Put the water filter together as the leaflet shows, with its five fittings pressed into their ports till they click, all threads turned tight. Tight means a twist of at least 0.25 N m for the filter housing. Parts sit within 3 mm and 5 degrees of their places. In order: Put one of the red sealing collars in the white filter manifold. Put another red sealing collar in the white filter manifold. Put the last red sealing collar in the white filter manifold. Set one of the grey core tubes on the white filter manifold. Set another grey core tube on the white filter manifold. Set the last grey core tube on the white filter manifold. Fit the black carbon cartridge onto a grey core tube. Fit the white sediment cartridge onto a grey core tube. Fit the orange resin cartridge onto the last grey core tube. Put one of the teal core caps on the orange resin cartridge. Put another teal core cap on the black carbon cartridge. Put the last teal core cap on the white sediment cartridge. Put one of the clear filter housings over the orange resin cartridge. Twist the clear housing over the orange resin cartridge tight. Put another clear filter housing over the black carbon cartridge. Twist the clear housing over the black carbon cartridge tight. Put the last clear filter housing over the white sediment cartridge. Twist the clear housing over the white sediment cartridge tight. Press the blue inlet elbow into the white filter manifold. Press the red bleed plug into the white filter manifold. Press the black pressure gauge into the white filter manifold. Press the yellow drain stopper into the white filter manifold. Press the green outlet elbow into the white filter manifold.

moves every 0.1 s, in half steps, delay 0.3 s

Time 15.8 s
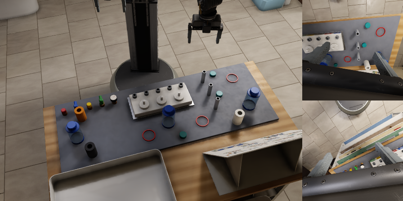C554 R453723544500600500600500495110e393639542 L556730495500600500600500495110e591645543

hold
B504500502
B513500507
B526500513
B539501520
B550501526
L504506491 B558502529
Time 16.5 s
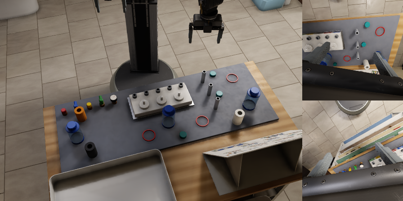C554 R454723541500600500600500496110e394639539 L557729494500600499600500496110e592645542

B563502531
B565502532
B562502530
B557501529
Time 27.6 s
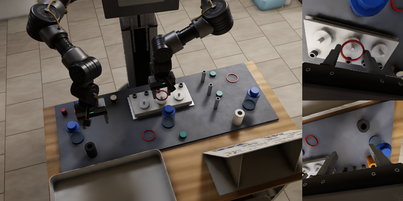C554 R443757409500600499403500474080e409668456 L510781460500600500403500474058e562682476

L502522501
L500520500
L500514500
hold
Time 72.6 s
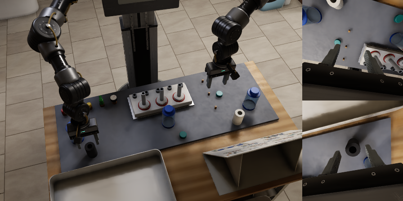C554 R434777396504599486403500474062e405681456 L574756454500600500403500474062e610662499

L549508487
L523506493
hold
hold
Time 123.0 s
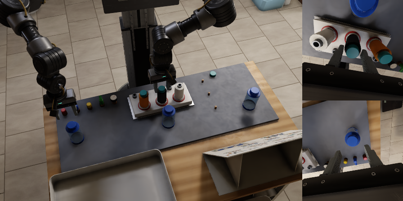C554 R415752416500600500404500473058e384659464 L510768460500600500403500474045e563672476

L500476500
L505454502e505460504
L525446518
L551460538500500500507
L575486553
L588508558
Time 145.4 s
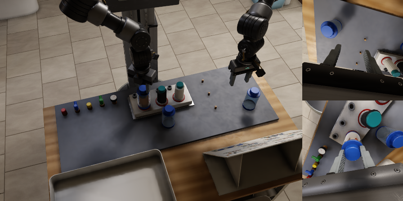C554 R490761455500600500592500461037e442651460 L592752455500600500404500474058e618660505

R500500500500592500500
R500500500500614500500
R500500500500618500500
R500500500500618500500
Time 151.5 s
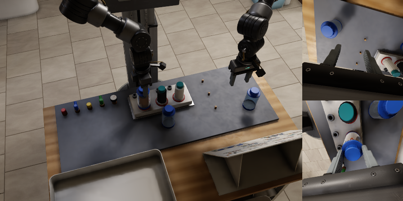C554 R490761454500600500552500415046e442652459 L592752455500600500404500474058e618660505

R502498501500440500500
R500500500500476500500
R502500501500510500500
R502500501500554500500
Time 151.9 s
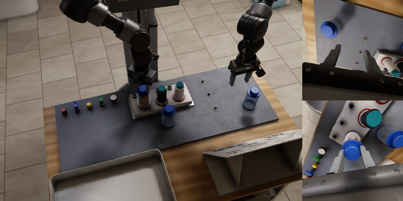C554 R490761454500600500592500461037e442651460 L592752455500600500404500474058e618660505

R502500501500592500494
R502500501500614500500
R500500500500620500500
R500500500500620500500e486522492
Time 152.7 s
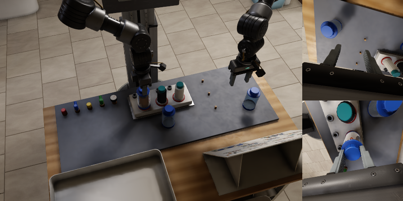C554 R490761454500600500510500400037e439657458 L592752455500600500404500474058e618660505

R501500503498618499500
R501500503498618499500e491520496
R501500503498618499500
R501500503498618499500
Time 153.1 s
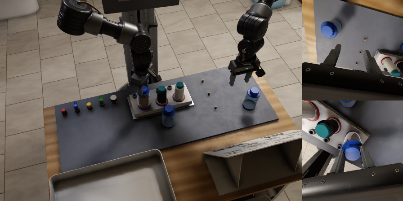C554 R490761454500600500435500424037e436663456 L592752455500600500404500474058e618660505

R501500503500618500500
R501500503500618500500e501504498
R501500503500618500500e503498499
R501500503500618500500e502498501
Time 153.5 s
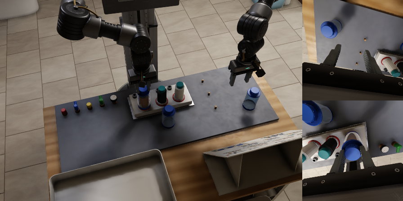C554 R490762454500600500400500492037e434667455 L592752455500600500404500474058e618660505

R501500503500620500500e502498501
R501500503500620500500
R503500503500620500500e502498501
R503500503500618500500e502498501
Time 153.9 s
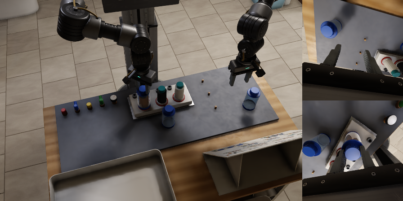C554 R490762454500600500418500558037e434667455 L592752455500600500404500474058e618659505

R503500503500618500500
R504500502500620500500e502498501
R504500502500618500500e502498501
R504500502500618500500
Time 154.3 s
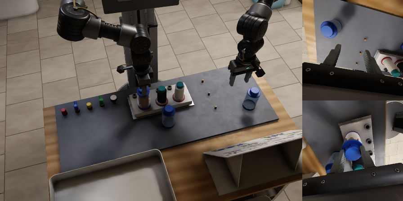C554 R489762454500600500495500600037e434668455 L592752455500600500404500474058e618659505

R502500501500614500500
R502500501500598500500e496510498
R502500501500576500500e504490502
R502500501500544500500
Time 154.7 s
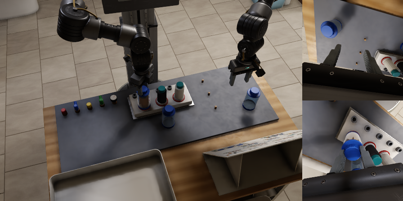C554 R489762454500600501567500574037e434669455 L592752455500600500404500474058e618660505

hold
hold
hold
hold
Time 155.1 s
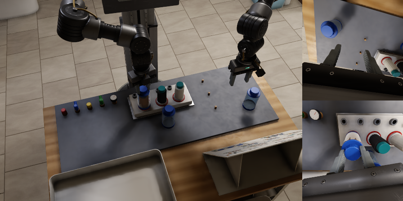C554 R490762455500600501588500547037e434668455 L592752455500600500404500474058e618660505

R502500501500490500510
R502500501500474500500
R502500501500438500500
R500500500500406500500e507476503
R500498500500384500500
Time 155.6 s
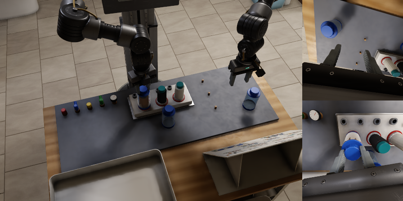C554 R490762455500600501587500550045e434668455 L592752455500600500404500474058e618660505

R498498499498382499500
R499500502500380500500e511474505
R500500500500382500500
R500500500500380500500
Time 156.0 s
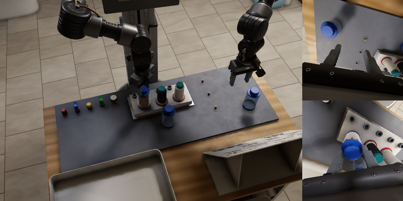C554 R490762454500600501551500586047e436665456 L592752455500600500404500474058e618660505

R498500499500380500500e512474507
R498498499500380500500
R499498502500380500500
R499500502500380500500e516474509
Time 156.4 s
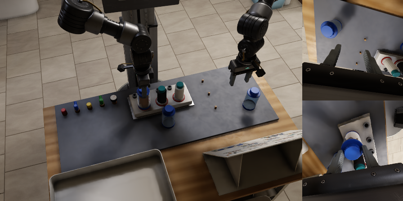C554 R490762454500600500464500593047e438659457 L592752455500600500404500474058e618660505

R500500500500380500500
R501500498500380500500e510484507
R500500500500382500500
R500500500500382500500e501494503
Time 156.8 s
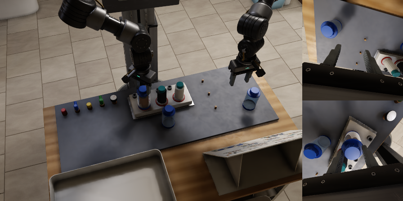C554 R490762455500600500407500538047e441654459 L592752455500600500404500474058e618659505

R500498500500380500500e498500499
R499500502500380500500
R500500500500380500500e496502498
R499500502500380500500
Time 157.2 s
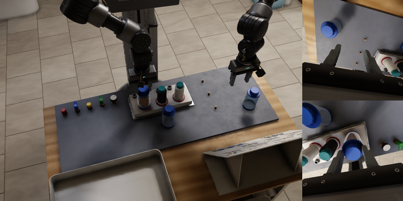C554 R490762454500600500408500460047e442652459 L592752455500600500404500474058e618660505

R500500500502378501500e495506498
R498500499500380500500
R500500500500380500500e496504498
R500498500500380500500
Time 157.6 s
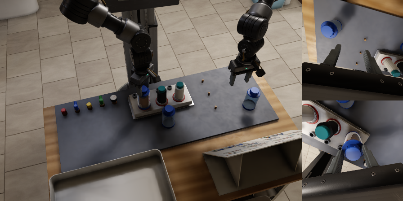C554 R490762455500600500465500406047e442652460 L592752455500600500404500474058e618660505

R499500502500380500500e496504498
R500500500500380500500e498502499
R500500500500384500485
R500500500500408500500
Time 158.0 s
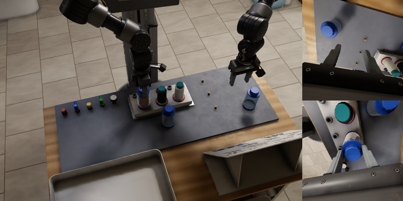C554 R490762454500600500543500410047e442652460 L592752455500600500404500474058e618660505

R499500502500440500500
R499498502500476500500
R500498500500508500500
R500498500500552500500
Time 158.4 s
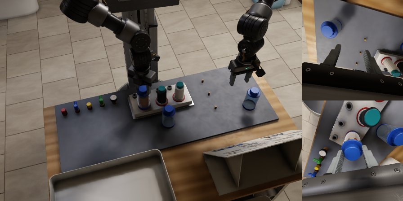C554 R490762455500600500591500458037e443651460 L592752455500600500404500474058e618660505

R500498500500588500494
R500498500500610500500
R500498500500614500500
R500498500500614500500
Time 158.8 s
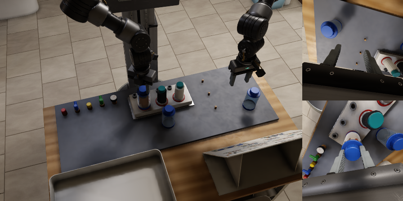C554 R490762455500600500584500445037e442653459 L592752455500600500404500474058e618660505

R500498500500612500500
R500498500500614500500e488520493
R499498502500614500500
R499498502500614500500
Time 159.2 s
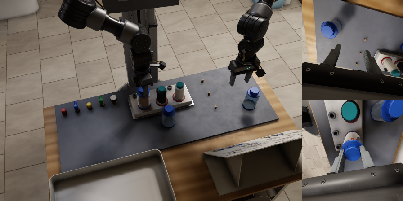C554 R490762454500600500532500405037e439657458 L592752455500600500404500474058e618660505

R499498502498614499500
R499498502498614499500
R501498503498614499500e491518496
R501498503498614499500
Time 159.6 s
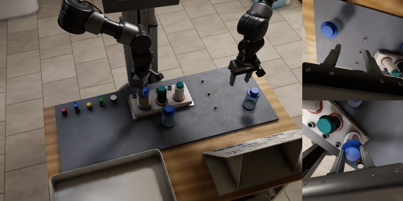C554 R490762454500600500450500414037e437662456 L592752455500600500404500474058e618660505

R501498503500614500500
R501498503500612500500
R501498503500614500500e498502499
R501498503500614500500e502496501
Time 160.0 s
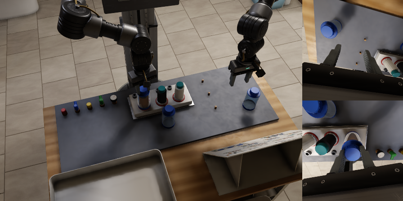C554 R490762454500600500407500464037e435666456 L592752455500600500404500474058e618660505

R503498503500614500500e500496500
R503498503500614500500e502496501
R503498503498614499500
R503498503498614499500e498504499
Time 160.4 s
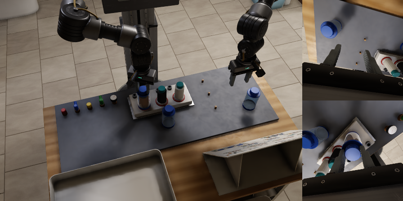C554 R489762454500600500411500546037e435668455 L592752455500600500404500474058e618660505

R503498503500612500500e500496500
R503498503500596500500
R504498502500576500500
R502498501500556500500
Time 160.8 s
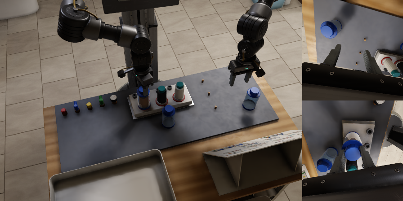C554 R489762454499600500468500595036e435668455 L592752455500600500404500474058e618660505

R502498501499542497500
R499498502498524499500
R499498502500512500504
hold
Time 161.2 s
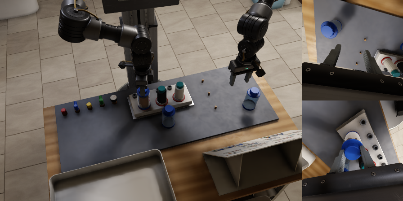C554 R490762454499600500510500599037e435669455 L592752455500600500404500474058e618660505

hold
hold
hold
R499498502500502500513
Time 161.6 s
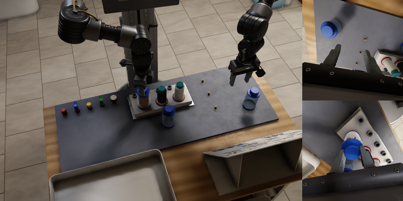C554 R490762454500600500520500598037e434670455 L592752455500600500404500474058e618660505

hold
hold
hold
hold
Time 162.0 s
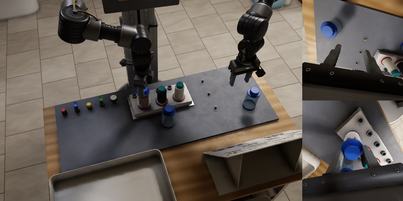C554 R490762455500600500521500598050e434670455 L592752455500600500404500474058e618660505

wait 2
R499500502500468500500e504488502
R500500500500438500500 L494498499
R500500500500418500500 L471498492
R500500500500416500500 L444498484
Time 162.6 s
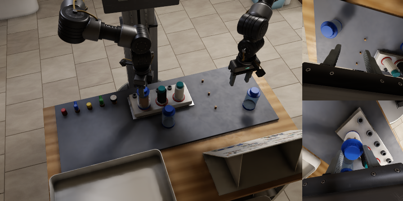C554 R490762455500600500516500599050e434669455 L592752455500600500404500474058e618660505

R498500499500416500500e507480503 L414504477
R496496498500422500500 L395508471
R498476499500448500500 L385514469
R496458500500474500500 L385516469
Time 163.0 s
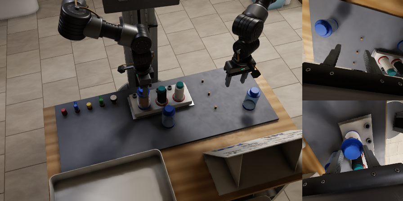C554 R490762455500600500461500592050e435666456 L583752453500600500404500474058e613660500

R472456494500482500500 L387518470
R443470490500476500488 L387518470
R420486484500466500500 L385518469e405514452
R411494483500462500500e422480503 L383518468e401514457
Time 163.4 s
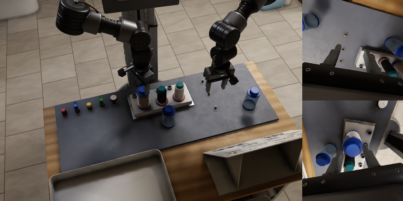C554 R488756454500600500438500579050e434660456 L561755447500600500404500474058e598663489

R410498482502462501500e423482506 L385520469e399516462
R413498484502462501500e422484507 L390520471
R415498485500460500500e422488509 L397522472
R415498485500460500500 L406522474
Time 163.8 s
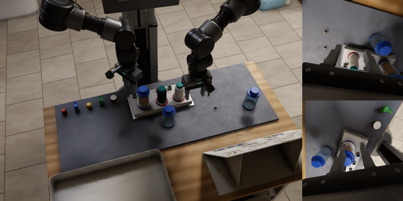C554 R474754451500600499423500564038e423657456 L541759441501600500404501474058e584665482

R413500484500462500500 L427522481
R411502483500462500500 L449518486
R411502483500460500500 L476510494
R413500484499460502500
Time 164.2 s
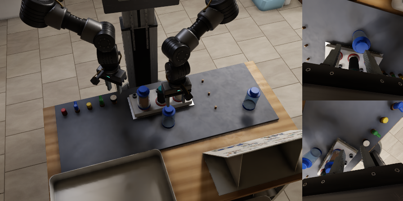C554 R458754448500600500409500542038e407654458 L522763436500600500404500474058e564669476

R415500485499460502500 L502500501
R416502483500462500500e428512525
R412504481500460500500e429516528
R410506482500462500500e430522530
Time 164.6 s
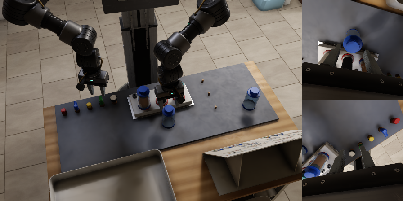C554 R439754445500600500401500513038e389654463 L517765435500600500404500474058e557672475

R415506484500462500500e436524531
R425506487500466500500e446520529
R444508488499474502500e463512519
R462508492499482502500
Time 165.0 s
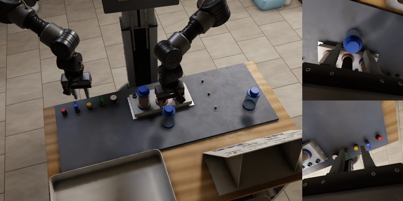C554 R421756441500600500401500488038e375658469 L517765435500600500404500474058e557672475

R482506496
hold
hold
hold
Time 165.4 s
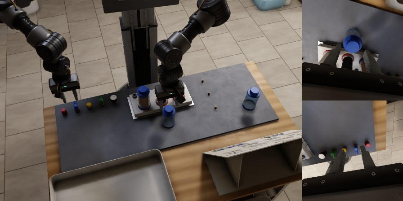C554 R413757439500600500403500475038e370659472 L517765435500600500404500474058e557671475

L500518500
L501536498
L500542500
L501532498
L500516500
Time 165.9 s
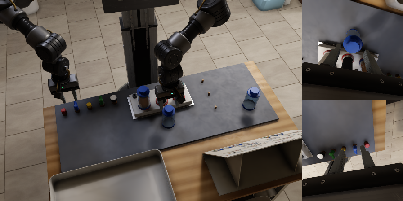C554 R413757440500600500403500474038e369660472 L517767435500600500403500474058e556674475

L500506500
hold
L499500502500500500460
L500500500500500500460
